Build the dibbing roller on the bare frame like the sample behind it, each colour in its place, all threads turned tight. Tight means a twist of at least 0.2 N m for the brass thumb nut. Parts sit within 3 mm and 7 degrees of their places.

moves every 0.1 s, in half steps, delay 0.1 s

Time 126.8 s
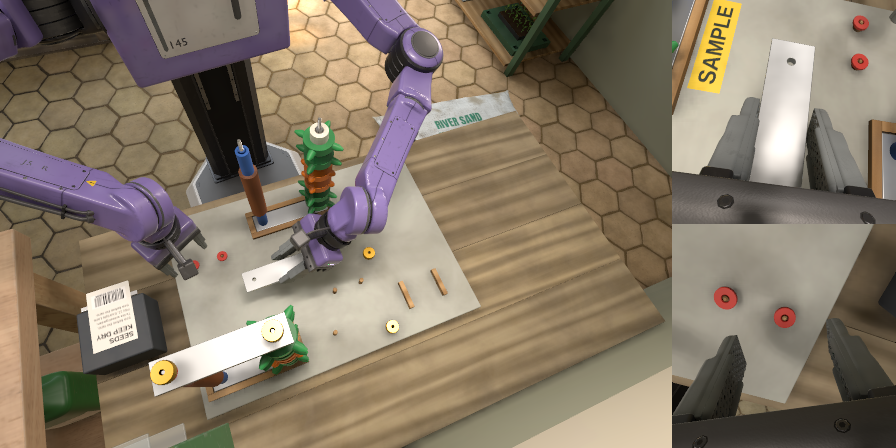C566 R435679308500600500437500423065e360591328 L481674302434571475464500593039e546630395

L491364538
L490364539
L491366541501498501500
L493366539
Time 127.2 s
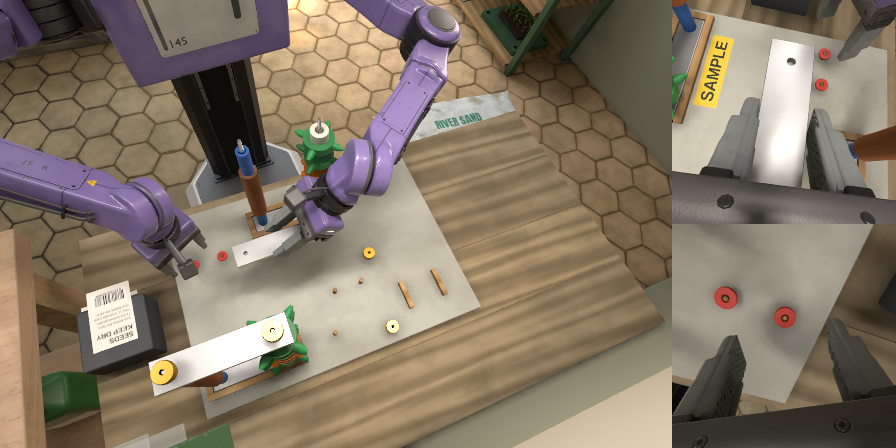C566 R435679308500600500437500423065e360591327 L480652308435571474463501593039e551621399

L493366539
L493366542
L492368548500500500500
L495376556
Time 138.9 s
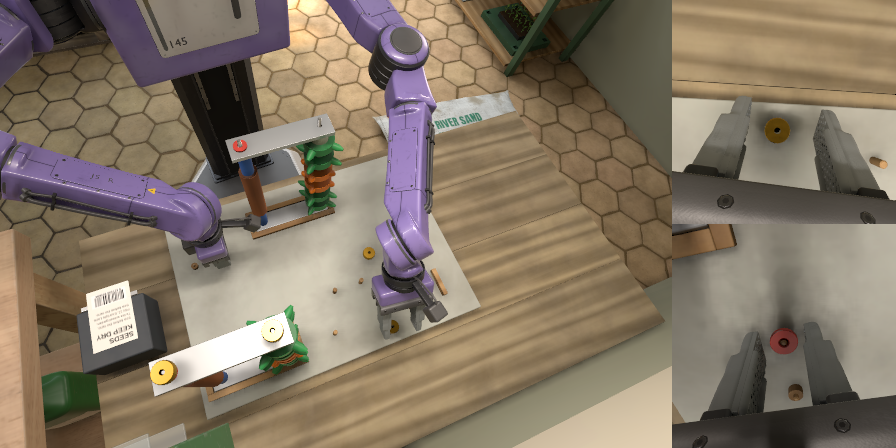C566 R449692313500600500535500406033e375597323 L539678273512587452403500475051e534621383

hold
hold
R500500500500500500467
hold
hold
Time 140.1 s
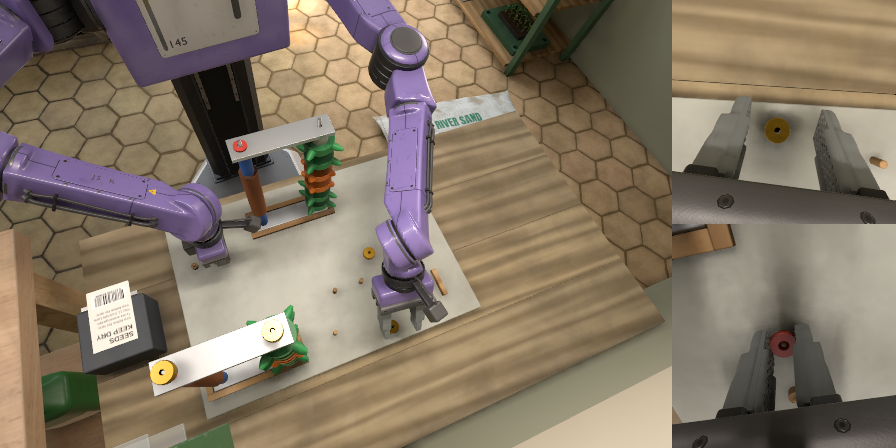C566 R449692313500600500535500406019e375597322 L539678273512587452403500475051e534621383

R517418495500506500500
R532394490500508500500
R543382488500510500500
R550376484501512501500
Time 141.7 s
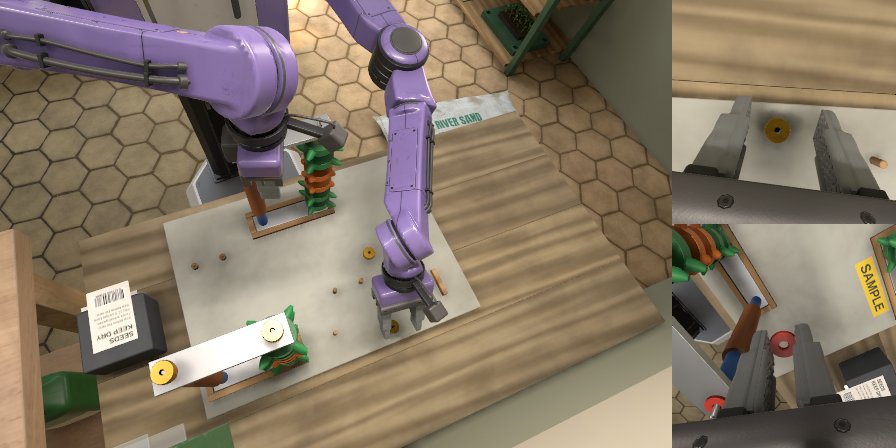C566 R483621319499600500502500400019e400569336 L539678273513587452403500475051e534621383

R568454609500522500500
R564462607500520500500
R556468598500518500500
R542476575501514499500
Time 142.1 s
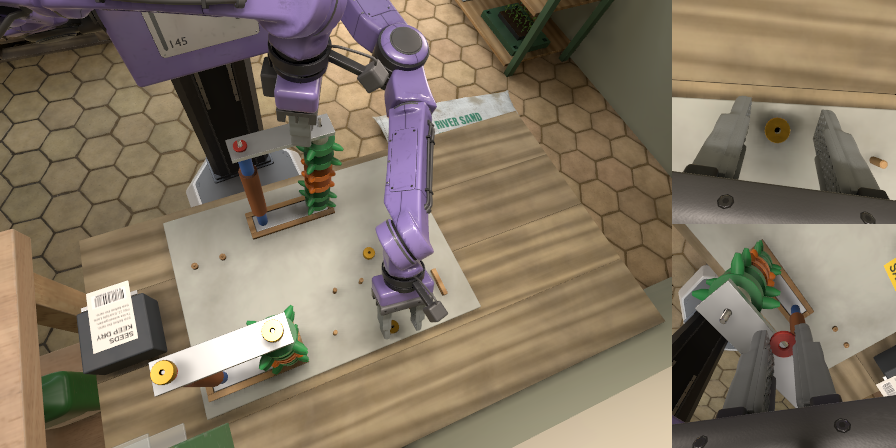C566 R494614337499600500489500401019e410565343 L539678273512587452403500475051e534621383

R528484553501510499500
R515490527
R507496513
hold
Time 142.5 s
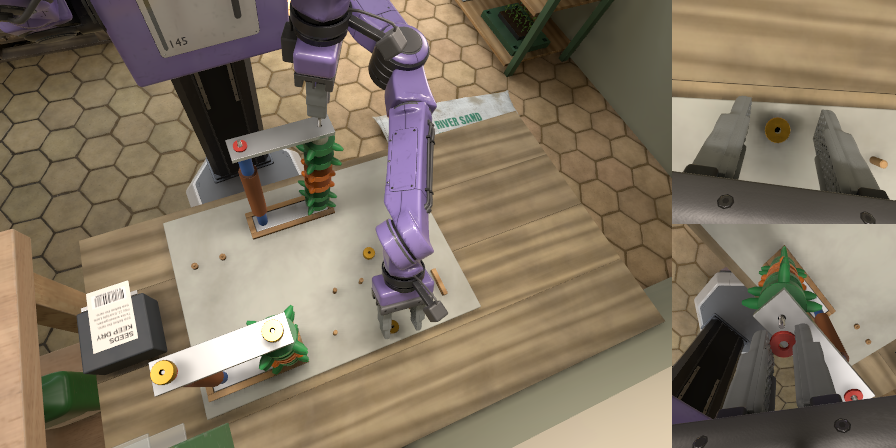C566 R499611346500600500484500401019e415564348 L539678273512587451403500475051e534621383

hold
hold
hold
R497516500 L500506500500500500485
R497532500 L500516500
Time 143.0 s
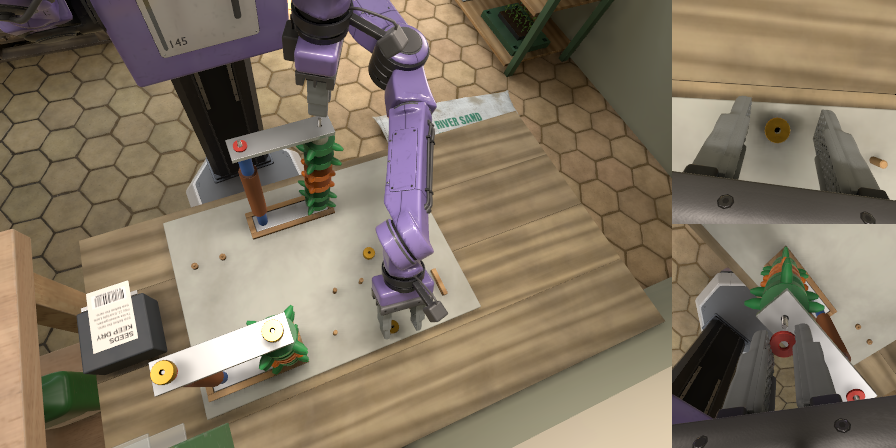C566 R499611346500600500484500401019e416564348 L539678273512587451403500475051e534621383

R497538500 L500532500
R500532500 L499546499
R500524500 L499556499
R500520500 L499558501
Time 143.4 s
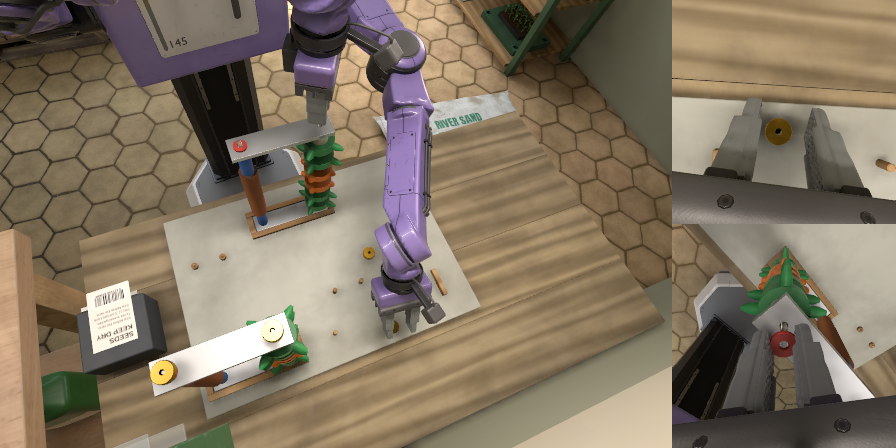C566 R499616346500600500484500401019e415565346 L539682273512587452403500475036e533623383

R500522500 L500546500
R499524501 L500534500
R499524501 L500518500
R500518500
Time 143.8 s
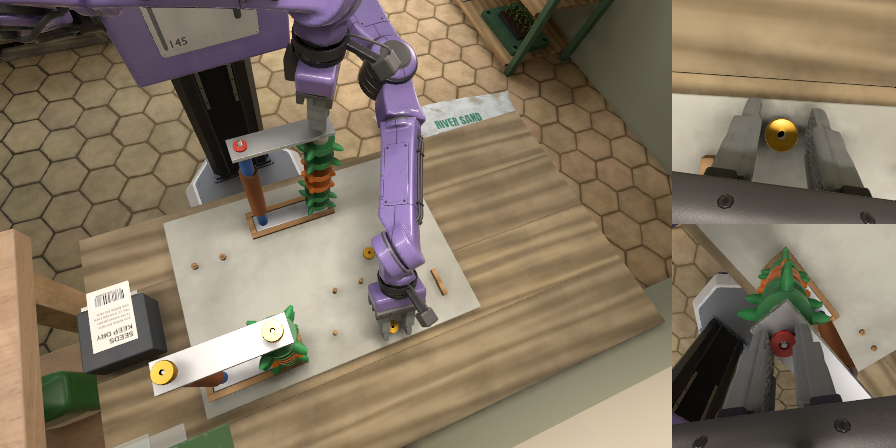C566 R499620346500600500484500401019e415567345 L539691273512587452403500475036e530627382

R500512500
hold
L500500500
hold
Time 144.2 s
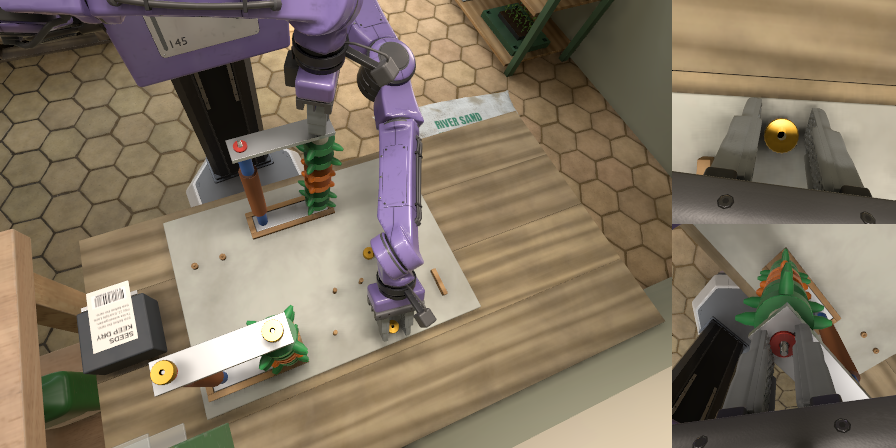C566 R499622346500600500484500401019e415567344 L539692273512587451403500475036e530627382

hold
hold
R500500500
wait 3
R500500500500500500512 L500500500500500500464
hold
R500490500
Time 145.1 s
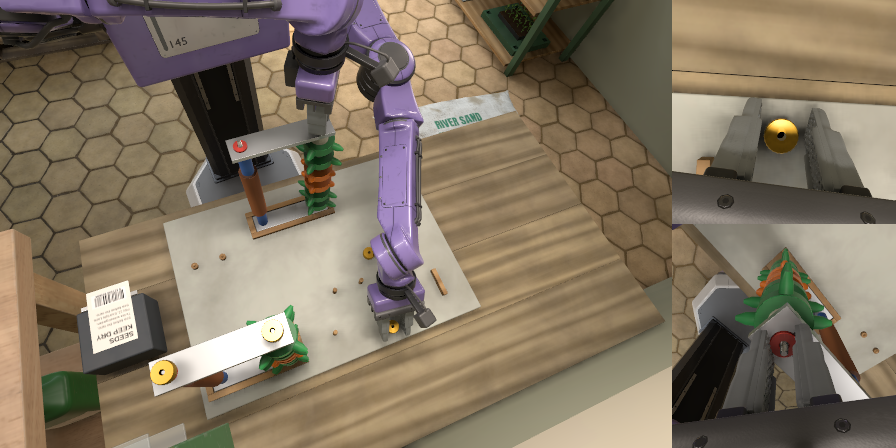C566 R499622346500600500484500401030e415567344 L539692273512587451403500475034e530627382

R497476500 L500498500
R492460497499500499500 L500486500
R482452489499498496500 L499472501
R458452476498494489500 L494448511500498500500
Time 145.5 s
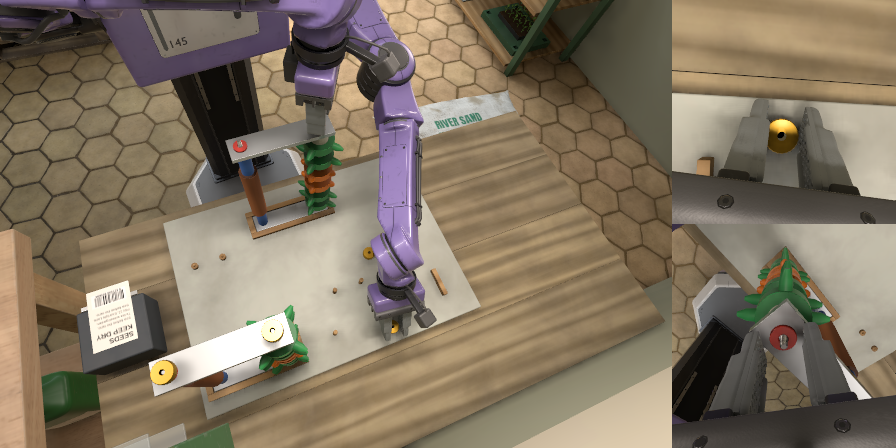C566 R499619346500600500484500401031e415566345 L539691273512587452403500475026e530627382

R432460459498490480500 L486428524500494500500
R409472446497486473500 L476408544500488500500
R396482438497486470500 L466398564500482500500
R389492436497486467500 L462394579500480500500
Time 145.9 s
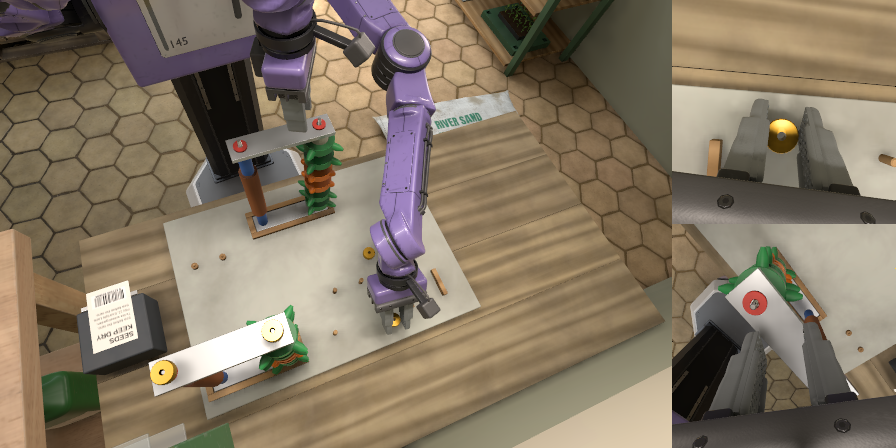C566 R490612340509600499488500401031e401564340 L538681276514586452404500472026e537622386

R391502438497488467500 L460392586501478501500
R393516438497490467500 L460394589501476501500
R395528436500494467500 L457394589503476500500
R398542437500498467500 L457396589503474500500
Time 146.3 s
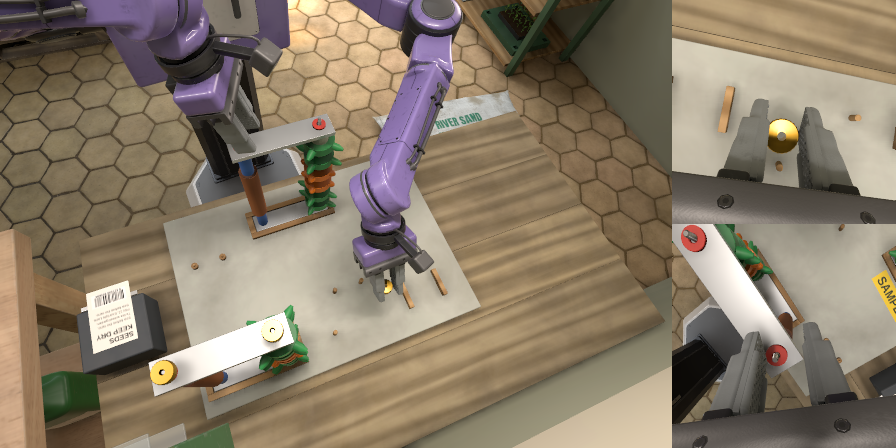C566 R472612329529596498496500400031e373570334 L531663289520586453408500461026e549612394

R400554440498502466500 L457396589503474500500
R407566444498504466500 L455396590503474500500e513442526
R412574446498508466500 L457396592501476499500e509442524
R419582447498510469500 L455396590500478500500e505438526
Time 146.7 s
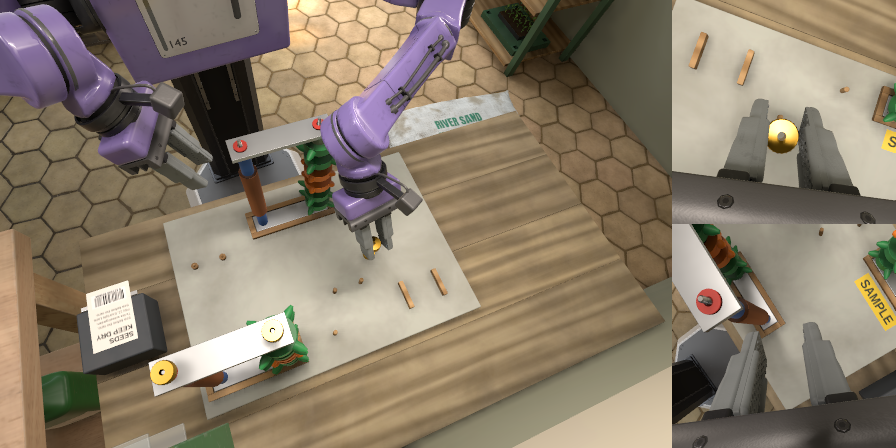C566 R455620319547588498496500400031e348585335 L524646304526586457414500448026e553601400

R421588447498512469500 L455396590501478501500e500436524
R426590449497514470500 L454398592501482501500e496432525
R426590449496514469500 L450400593503484500500e493434525
R430586453495514472500 L447402593
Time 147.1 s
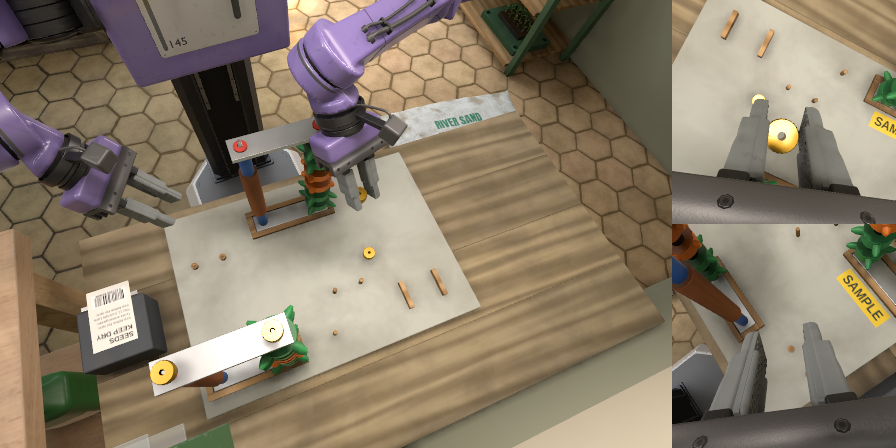C566 R442634310563578494490500400031e331601345 L517629319531586460421499438026e554591404

R437578458495514474500 L443406594501498499500
R452560468495510480500 L441414590500506500500
R465540477498508486500 L444426584501512501500
R483520488 L456446565501514501500
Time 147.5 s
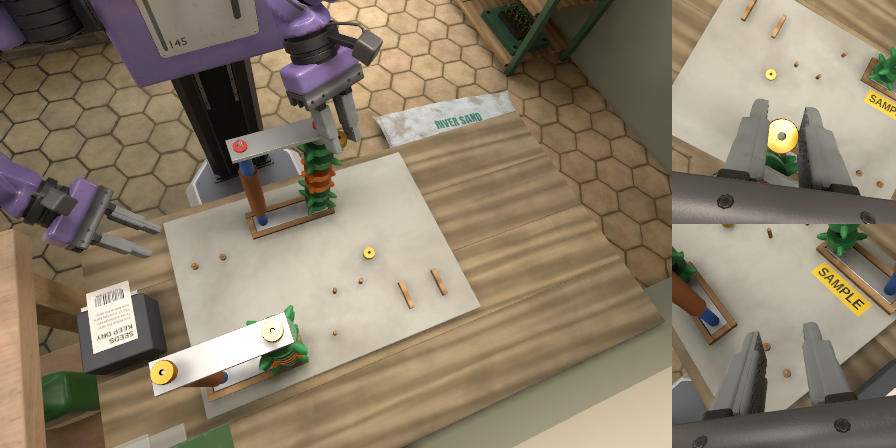C566 R431647303573567487483500402031e321610356 L508614334533586461423500436026e553581409

R492510494 L469462545503512500500
L482480525
hold
R500500500 L497498503500502500500
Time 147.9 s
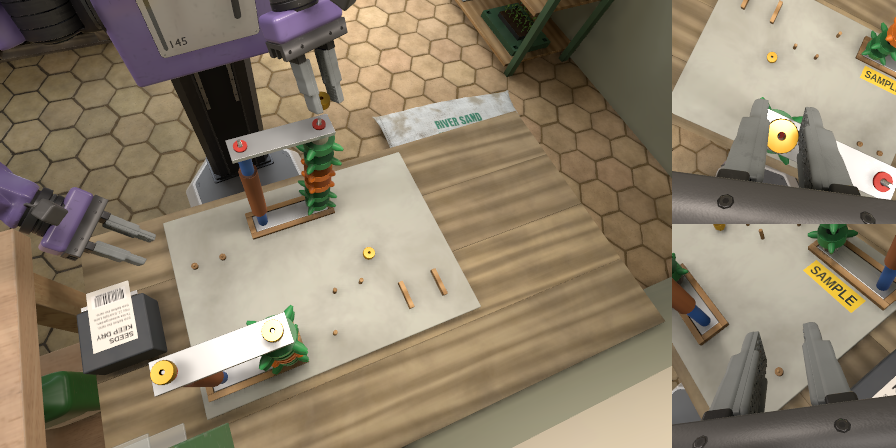C566 R429650301575564485481500402031e320611358 L501606343530586459419500441026e552577412

hold
hold
hold
hold
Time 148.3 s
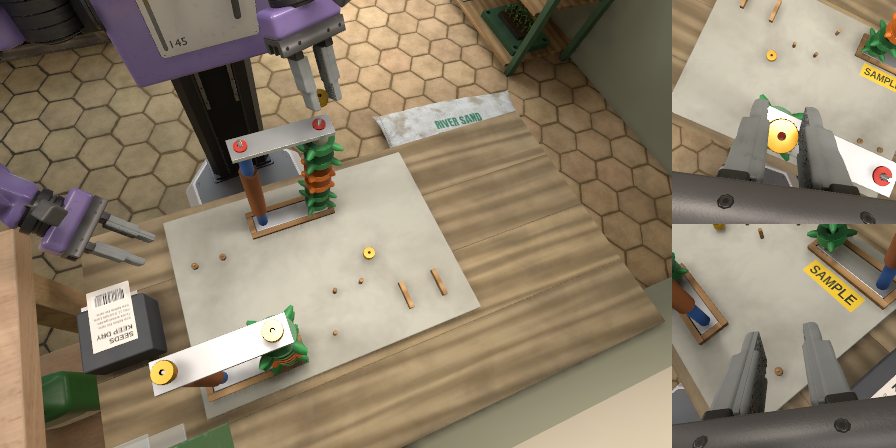C566 R429650301575564485481500402031e320611358 L501606343529586459419500442026e552576413

L500516500
L500534500
L501542501
L501538501
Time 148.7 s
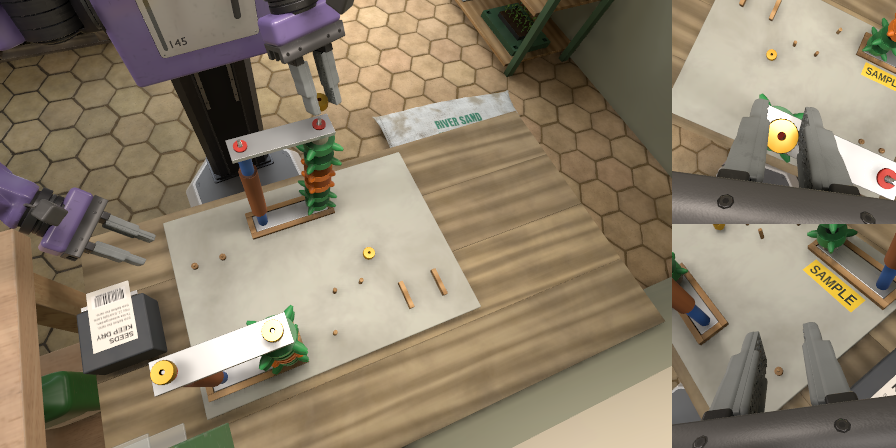C566 R429650301575564485481500402031e320611358 L501609343529586459419500442026e553578412

L501528501
L500520500
L500516500
L500516500
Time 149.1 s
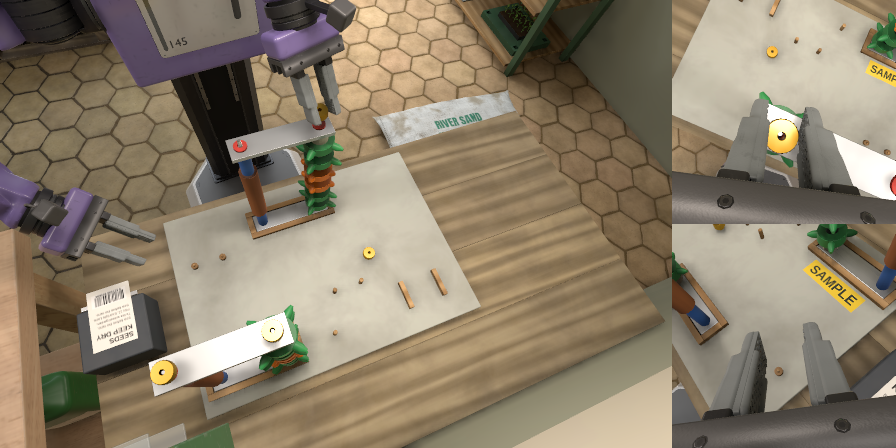C566 R429650301575564485481500402031e320611358 L501614343529586459419500442026e554580412

L500516500
L500514500
hold
hold
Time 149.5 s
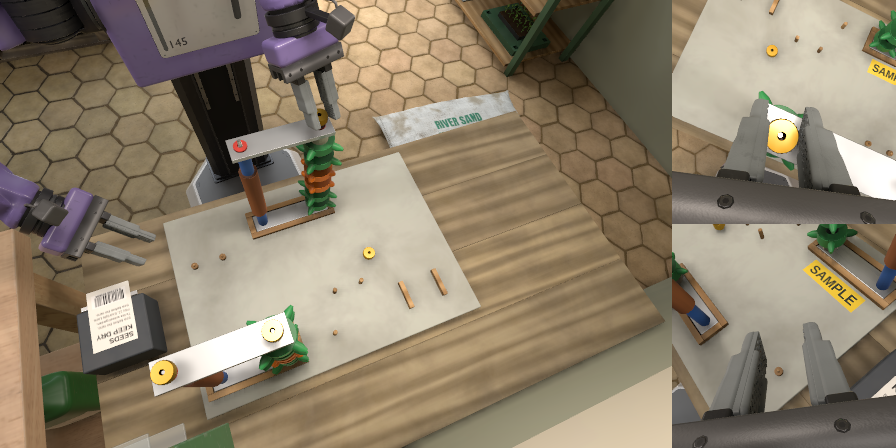C566 R429650301575564485481500402031e320611358 L501617343529586459419500442026e554581412

hold
L499502501511500509510
L499504501525500518500
L499506501533500524500
L499504501537500526500
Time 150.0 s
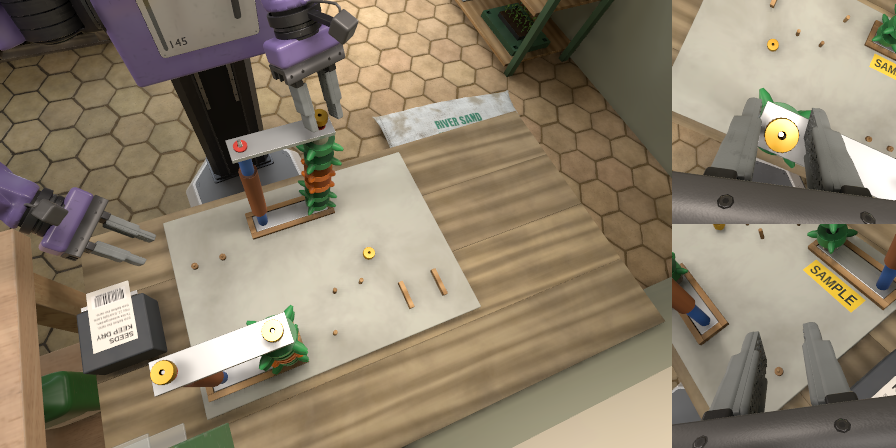C566 R429650301575564485481500402031e320611358 L501617343526589464419500442036e554582411

L497504503537500526500
L494504508537500526500
L491506511536500527500
L490504515534492525500
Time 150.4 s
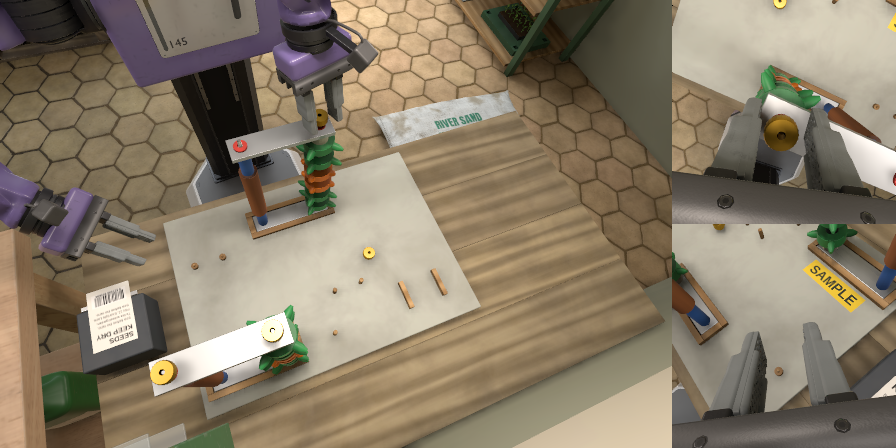C566 R429650301575564485481500402031e320611358 L501618344512598484419500442036e554584409

L492504512523458522500
L495502507512418513500
L497500503504386504500e502524487
L499500501500374500500
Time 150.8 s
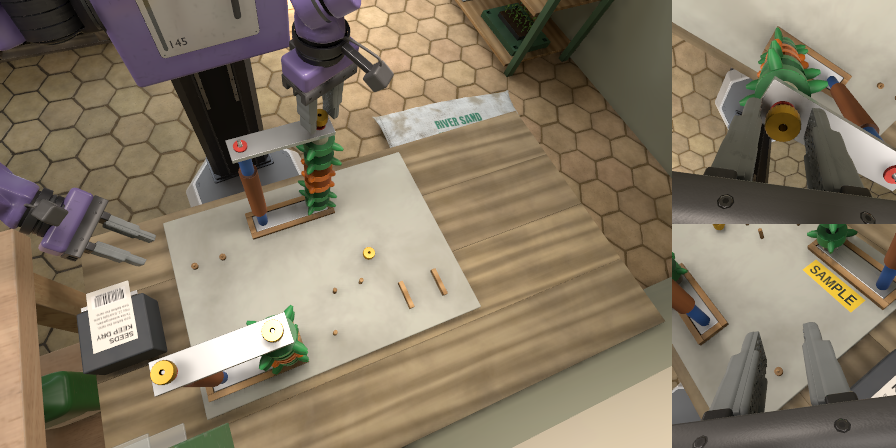C566 R429650301575564485481500402031e320611358 L499619346500600500431500428036e553586406

L500500500500370500500
L500500500500368500500
L500500500500368500500
L500500500500368500500
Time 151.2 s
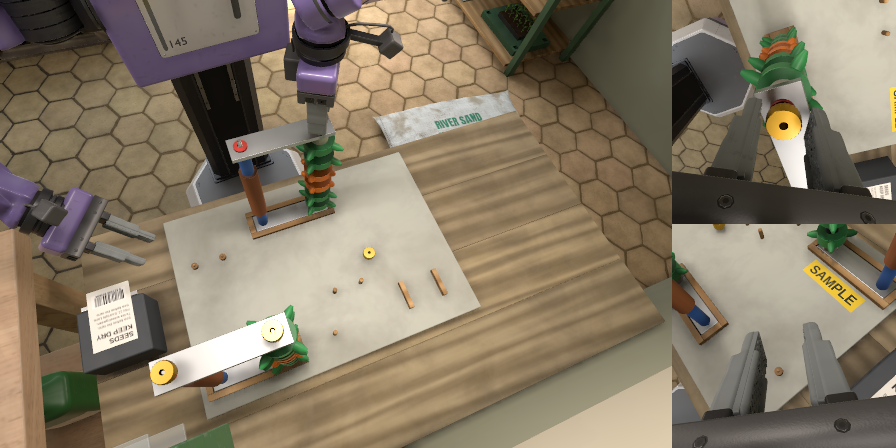C566 R429650301575564485481500402031e320611358 L499618346500600500497500400036e553590405

L500500500500368500500
L500500500500368500500
L501500501500368500500
L501500501500376500500
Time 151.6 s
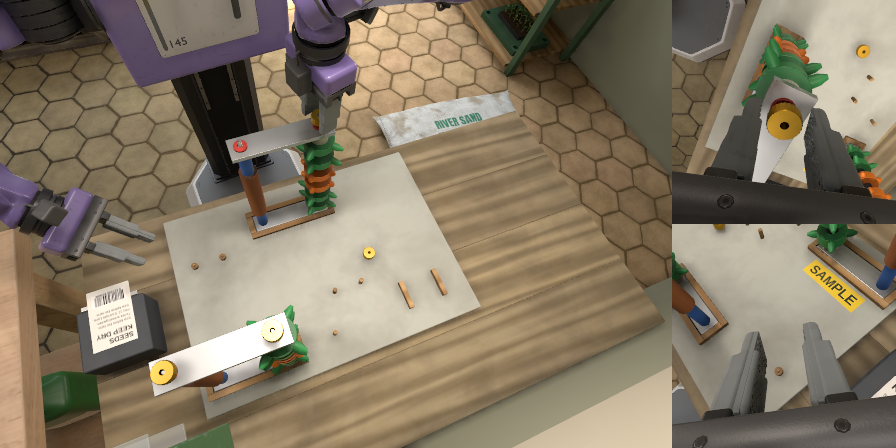C566 R429650301575564485481500402031e320611358 L499619346500600500567500426036e553593403

L500500500500412500500
L500500500500452500500
hold
hold
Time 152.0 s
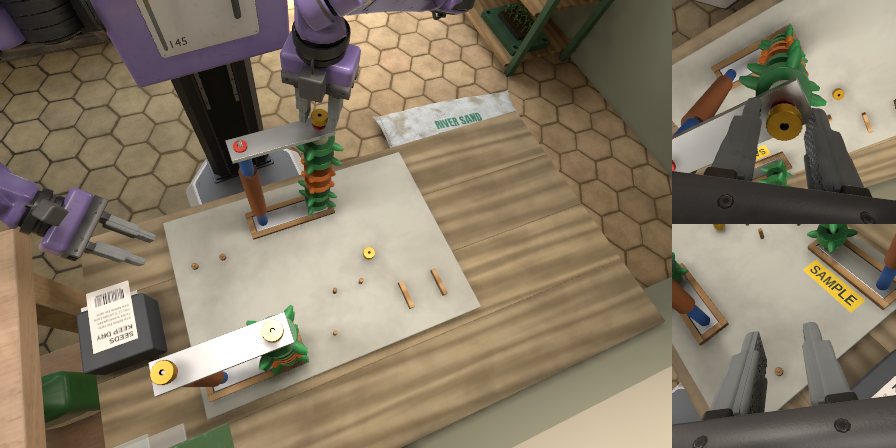C566 R429650301575564485481500402031e320611358 L499619346500600500596500473036e553596401

hold
hold
L500500500500544500464
L500500500500590500500
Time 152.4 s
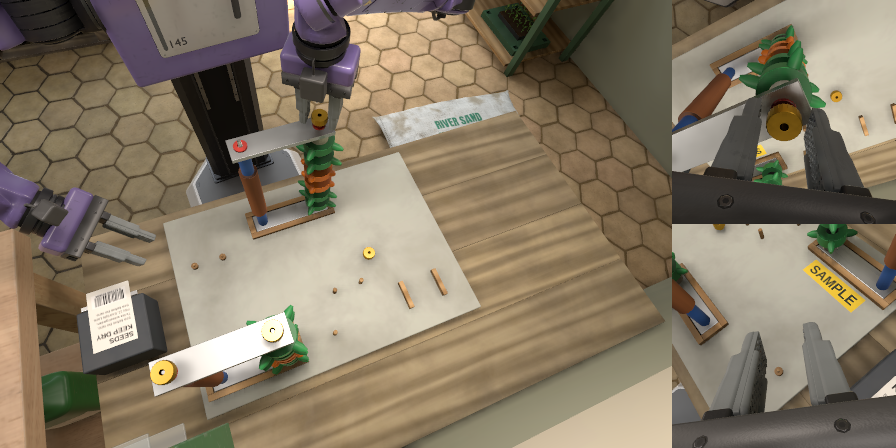C566 R429650301575564485481500402031e320611358 L499619346500600500597500474036e553596401

L500500500500626500500
L499500501500638500500
L500500500500640500500
L500500500500640500500
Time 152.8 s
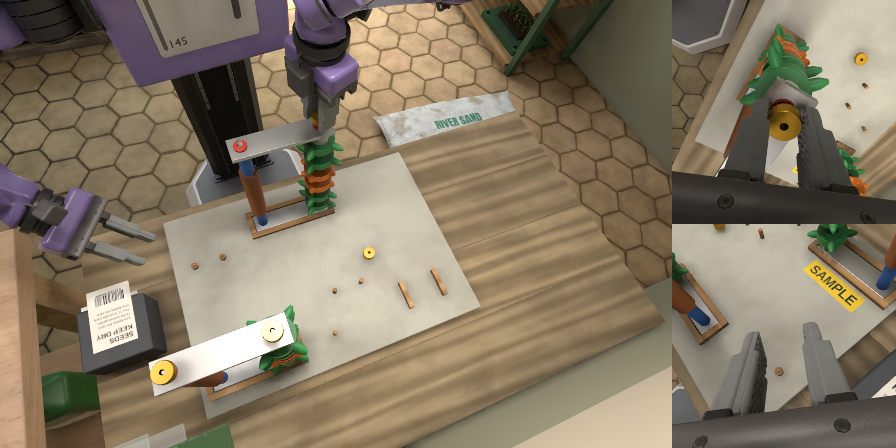C566 R429650301575564485481500402031e320611358 L499619346500600500559500419026e553593403

L500500500500640500500
L500500500500640500500e500482508
L500500500500640500500
L500500500500640500500
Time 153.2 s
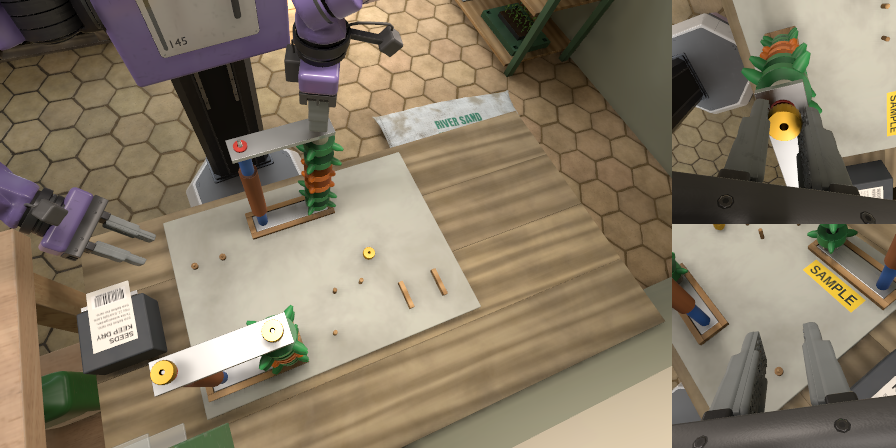C566 R429650301575564485481500402031e320611358 L499619346500600500483500401026e553589405

L500500500500640500500
L500500500500640500500
L500500500499640499500
L500500500500640500500
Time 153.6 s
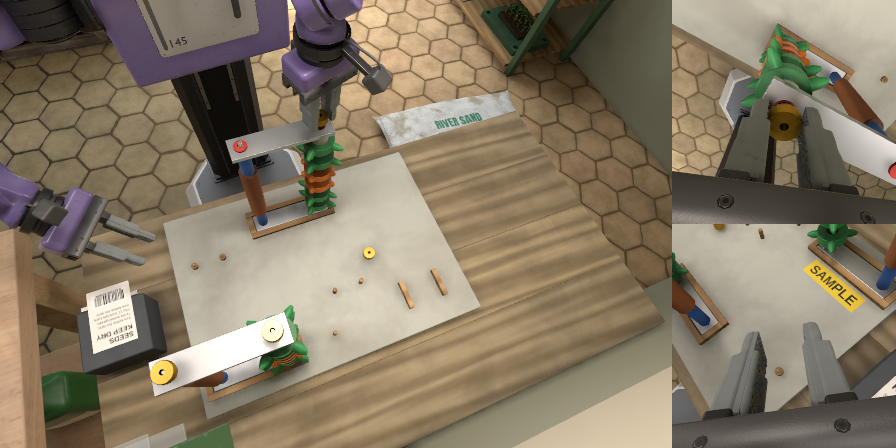C566 R429650301575564485481500402031e320611358 L499619346500600500417500444026e553585406

L500500500500640500500
L499500499500640500500
L499500499500640500500e498490504
L499500499500640500500
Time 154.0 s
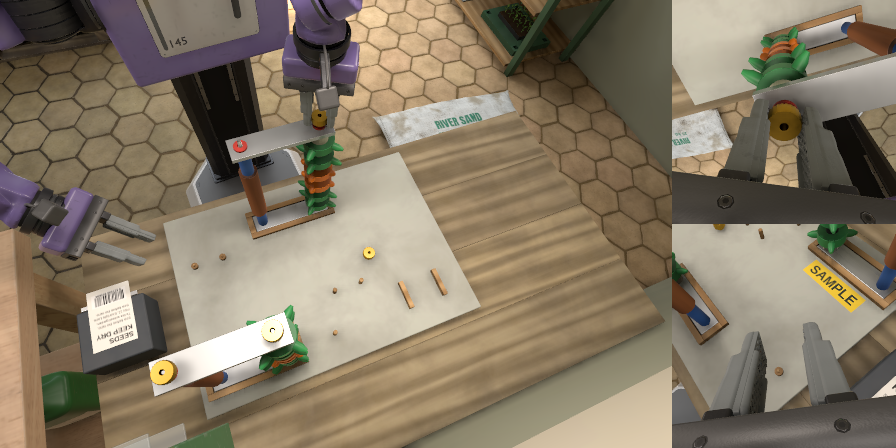C566 R429650301575564485481500402031e320611358 L499619346500600500402500520026e552582408

L499500499500640500500
L499500499500640500500
L497500500499640501500
L499500499499642501500
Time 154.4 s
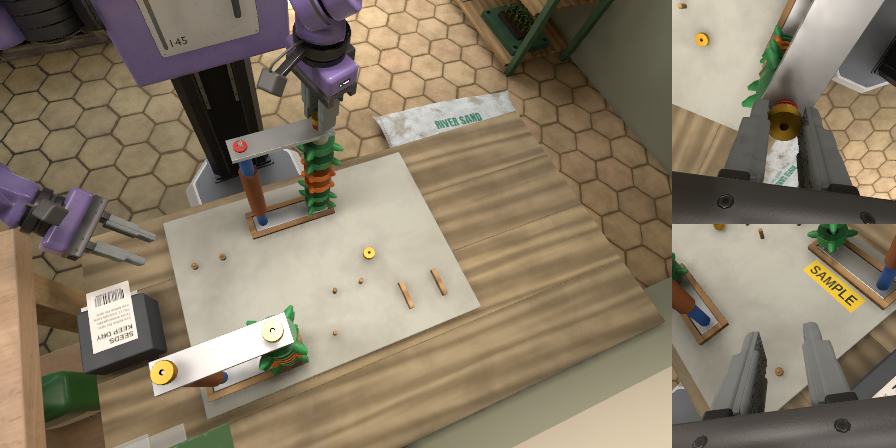C566 R429650301575564485481500402031e320611358 L500619346500600500447500585026e552580409

L497500500500642500500
L499500499500640500500
L497500500500640500500
L497500500500640500500e498496504
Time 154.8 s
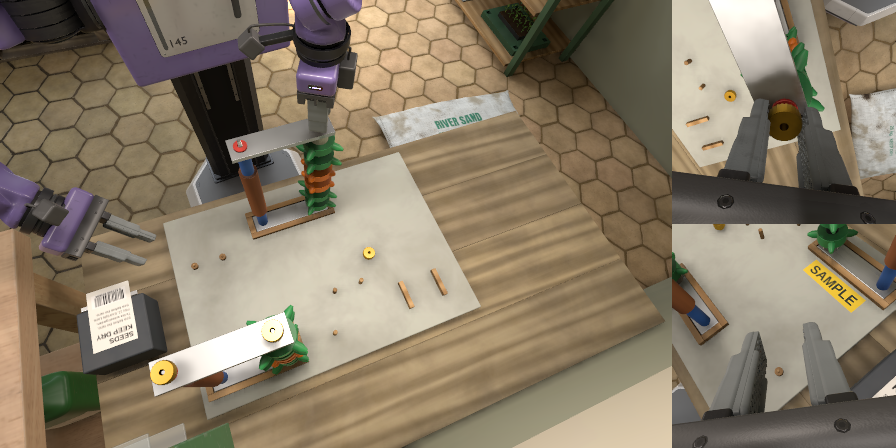C566 R429650301575564485481500402031e320611358 L500619346500600500524500597026e551577410

L499500501500640500500
L499500501500634500500
L500500500500596500500
hold
